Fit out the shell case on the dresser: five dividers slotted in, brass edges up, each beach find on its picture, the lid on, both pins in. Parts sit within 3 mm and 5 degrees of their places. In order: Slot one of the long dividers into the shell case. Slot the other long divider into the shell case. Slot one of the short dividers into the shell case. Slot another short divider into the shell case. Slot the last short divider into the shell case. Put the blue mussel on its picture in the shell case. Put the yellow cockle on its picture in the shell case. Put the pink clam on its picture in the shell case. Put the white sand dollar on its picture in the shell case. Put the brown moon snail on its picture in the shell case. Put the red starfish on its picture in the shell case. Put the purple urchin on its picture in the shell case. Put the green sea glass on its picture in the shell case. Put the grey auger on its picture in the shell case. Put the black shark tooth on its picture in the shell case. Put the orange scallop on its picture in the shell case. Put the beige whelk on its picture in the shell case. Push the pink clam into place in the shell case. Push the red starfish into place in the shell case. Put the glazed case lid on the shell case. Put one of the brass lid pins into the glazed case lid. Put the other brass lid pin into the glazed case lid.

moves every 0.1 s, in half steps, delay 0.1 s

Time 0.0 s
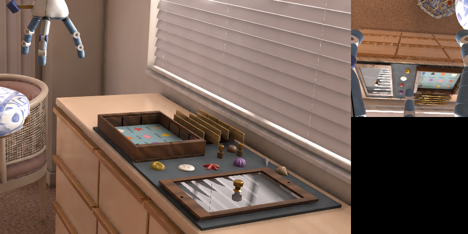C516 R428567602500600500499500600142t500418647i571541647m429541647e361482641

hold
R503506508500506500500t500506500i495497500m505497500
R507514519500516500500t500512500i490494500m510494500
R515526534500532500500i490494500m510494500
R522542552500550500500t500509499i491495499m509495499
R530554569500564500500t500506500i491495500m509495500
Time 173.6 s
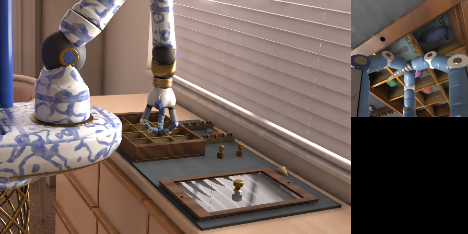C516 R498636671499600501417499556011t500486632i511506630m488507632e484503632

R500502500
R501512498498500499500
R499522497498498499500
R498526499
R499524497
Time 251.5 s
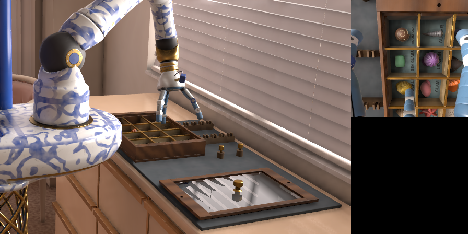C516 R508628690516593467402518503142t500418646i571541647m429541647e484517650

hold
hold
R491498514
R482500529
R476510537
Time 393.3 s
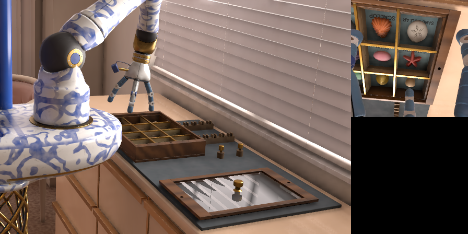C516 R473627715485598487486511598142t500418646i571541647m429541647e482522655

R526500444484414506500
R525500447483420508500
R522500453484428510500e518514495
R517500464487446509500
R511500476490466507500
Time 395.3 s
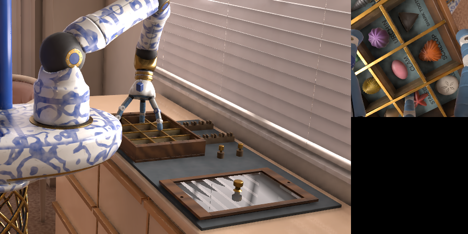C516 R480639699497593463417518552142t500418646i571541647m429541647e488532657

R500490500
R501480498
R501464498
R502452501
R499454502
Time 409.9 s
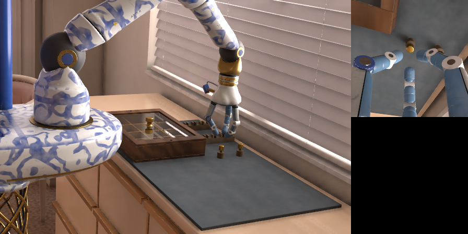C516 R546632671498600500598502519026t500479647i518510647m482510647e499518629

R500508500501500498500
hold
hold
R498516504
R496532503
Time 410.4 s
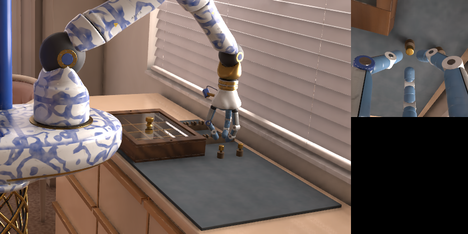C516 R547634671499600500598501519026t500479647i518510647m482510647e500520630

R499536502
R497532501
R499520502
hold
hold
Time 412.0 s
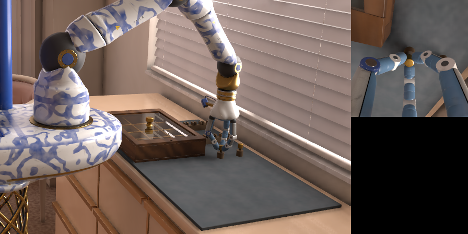C516 R546642671499600500598501519010t500486646i511506647m489506646e502524632

hold
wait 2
R500482500
R500464500
R501448498
R497438501
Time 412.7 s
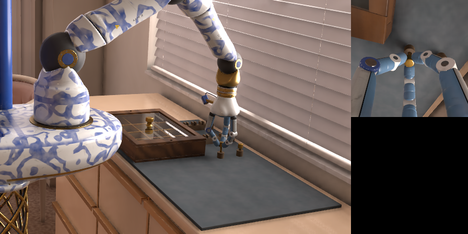C516 R546638671499600500598501519010t500486646i511506646m489506646e501522631

R481440518
R459452536500498500500
R436474556
R419492570500498500500
R413498578500496500500
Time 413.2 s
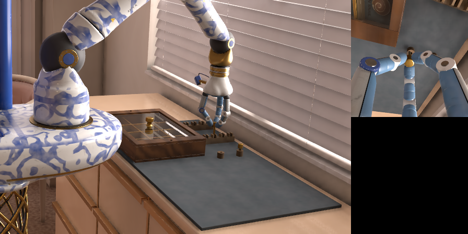C516 R538625679500600500598500520010t500486646i511506646m489506646e493513633

R411498578
R411498578501498503500
R412498576501496503500e469502538
R411500578e468504540
R411500578500498500500e464506543
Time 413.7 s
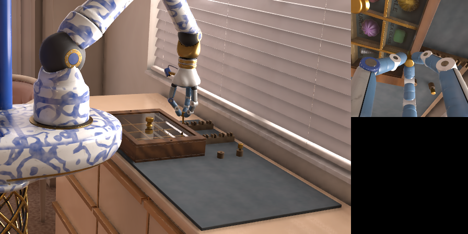C516 R513625700499600500597501523010t500486646i511506646m489506646e482512644

R411498578500496500500
R413498577
R411498578502498501500
R412498576503496499500
R415500573
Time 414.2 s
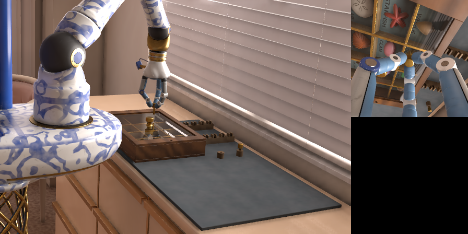C516 R489625721499600500597501525010t500486646i511506646m489506646e472515657

R422500567500498500500
R444504549
R466506530502498501500
R484502515
hold
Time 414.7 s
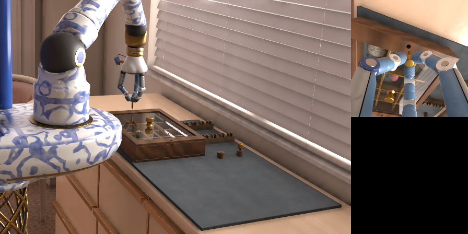C516 R471625736499600500596501528010t500486646i511506646m489506646e463521667

R500500500
hold
hold
R500502500
R497506501
hold
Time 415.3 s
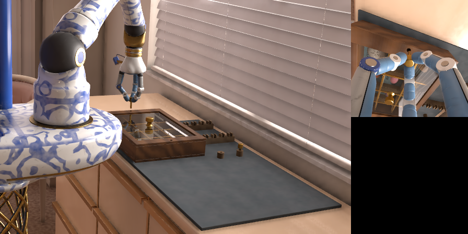C516 R470626737499600500596501528010t500486646i511506646m489506646e462522667

R498502499
R501504498
R500508500
R500508500
R500508500
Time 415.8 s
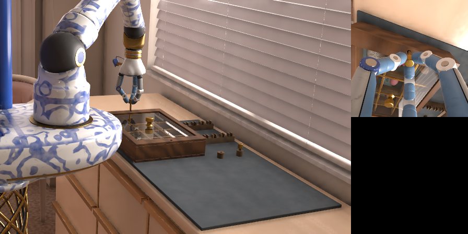C516 R470628737499600500596501528010t500486646i511506646m489506646e462523668

R500510500
R500508500
R500504500
hold
hold
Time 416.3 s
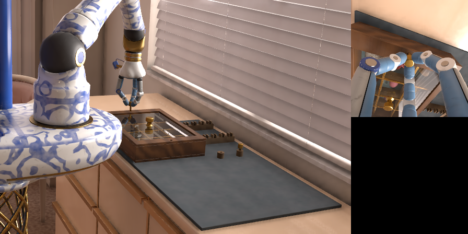C516 R470630737499600500596501528010t500486646i511506646m489506646e463524668

hold
R498508499
R498516499
R500518500
R500516500
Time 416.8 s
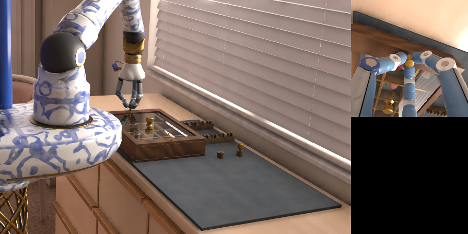C516 R470632737499600500596501528010t500486646i511506646m489506646e463525669

hold
R499504502t500508496i490495494m510495495
Rt500503499i497498499m503498499
Rt500499500i501500500m499500500
Rt500498500i501500500m499500500
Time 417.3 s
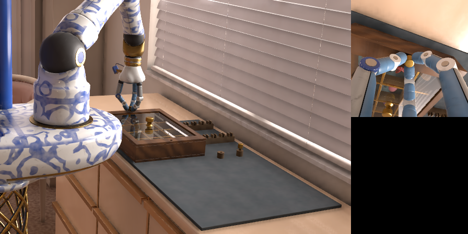C516 R470634737499600500596501528011t500486646i512507647m488507646e463526670

Rt500498500i502501500m499501500
Rt500498500i502501500m499501500
Rt500497500i503502500m498502499
hold
Rt500499500
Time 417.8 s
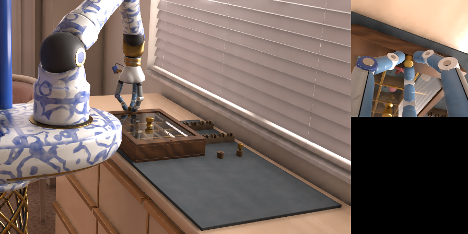C516 R470634737499600500596501528018t500483646i514508647m485508646e463526670

Ri502501500
hold
Rt500499500i502501500
Rm499501501
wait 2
R500482500t500499500
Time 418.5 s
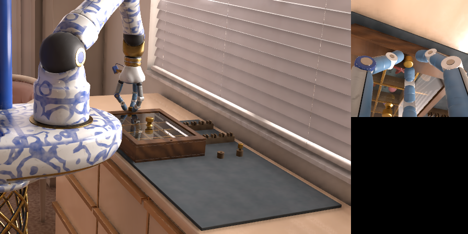C516 R470634737499600500596501528023t500481646i517510647m483510647e463526670

R500466500
R501462498
R500468500498500499500
R500480500
hold
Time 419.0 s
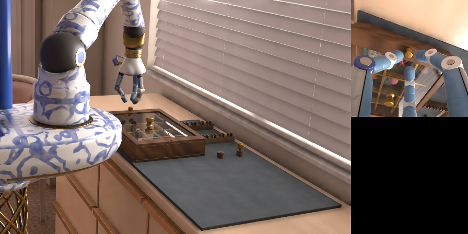C516 R470626737499600500596501528023t500480646i517510647m483510647e462522668

hold
hold
R518500489t500499501i501501500m499501500
R540500475500502500500
R566500458t500499500
R585502445500502500500e549486466
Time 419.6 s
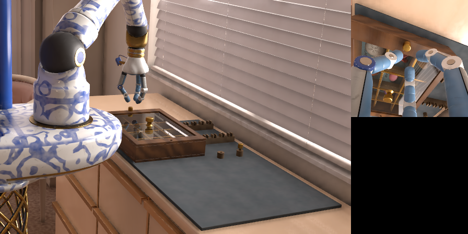C516 R474626734499600500596501527025t500479647i518510647m482510647e464521666

R598502437500502500500
R601502435
R601500435500504500500
R601500435
R602502433497502501500
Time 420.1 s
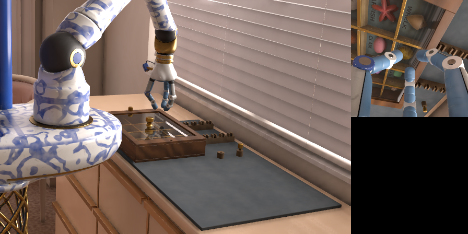C516 R500626718499600501597500525026t500479646i518511647m482511647e477517655

R604502434498502499500
R601502435498504499500
R601500435
R603500436500502500500
R601502435500504500500
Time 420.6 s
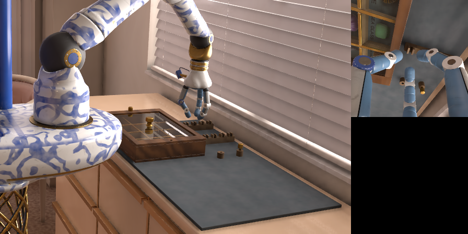C516 R528627700499600500597501523026t500479646i518511647m482511647e490519645

R601502435
R600504437
R597508439499502497500
R584514447499504497500
R551526466
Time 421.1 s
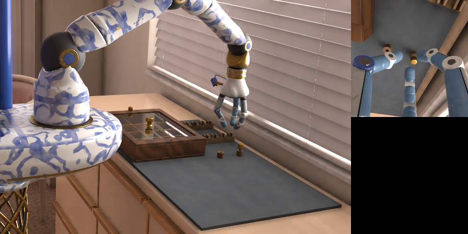C516 R556628683499600500598501521026t500479646i518511647m482511647e502528636

R518536486
R501526498
hold
hold
hold
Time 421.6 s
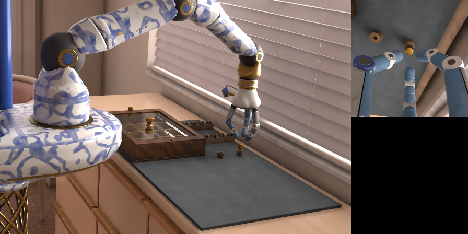C516 R563634678499600499598501519026t500479646i518511647m482511647e506534635

R496516503502500501500
R494532504
R496538503
R499532502
R500520500
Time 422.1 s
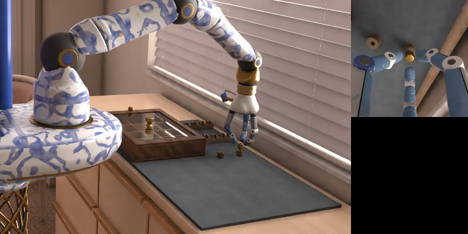C516 R562639679499600500598501519026t500479646i518511647m482511647e507536636

hold
hold
Rt500502500i497498500m502498500
Rt500504500i496497500m504497500
Rt500504500i495497500m504497500
Rt500504500i495497500m505497500
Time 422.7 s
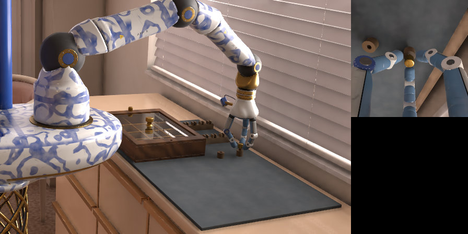C516 R562642679499600500598501519022t500481646i516510647m483510647e507538636

Rt500504500i495497500m505497500
Rt500504501i495497500m505497500
Rt500502500i499499499m501500499
Rt500503498i494497496m506497496
Rt500507495i489494493m511494493
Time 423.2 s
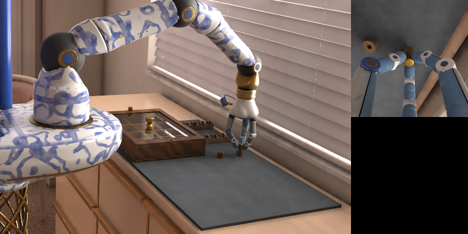C516 R562642679499600500598501519013t500485647i512507648m488507648e507538636

Rt500510494i485492491m515491491
Ri486492492m514492492
hold
hold
hold
R498482499e501490489
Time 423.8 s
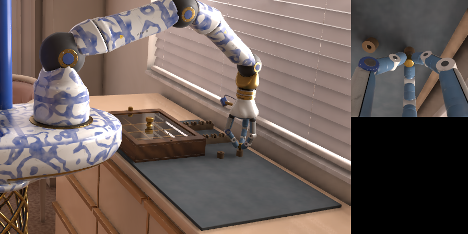C516 R562642679499600500598501519010t500486646i511506646m489506646e507538636

R498464499e497478488
R501450498
R498442499
R481442493
R458450487500498500500
